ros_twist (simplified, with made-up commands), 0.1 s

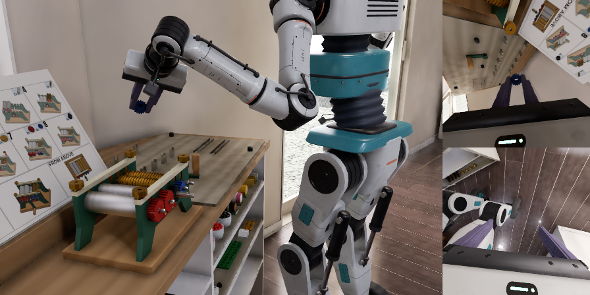R 164 -278 616, -30 14 -94, 4 -99 -16, 128. L 218 599 984, 76 -15 -63, 43 84 32, 27. Base. Camera -638 1102 1175, 71 -63 -30, -67 -74 -2

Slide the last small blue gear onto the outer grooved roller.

right_twist: {linear: {x: 0.000, y: 0.000, z: 0.000}, angular: {x: 0.00, y: 0.00, z: 0.00}}
right_gripper: {position: 0.128}
left_twist: {linear: {x: -0.225, y: 0.043, z: -0.019}, angular: {x: 0.26, y: -0.25, z: 0.43}}
left_gripper: {position: 0.000}
cmd_vel: {linear: {x: 0.000, y: 0.000}, angular: {z: 0.00}}
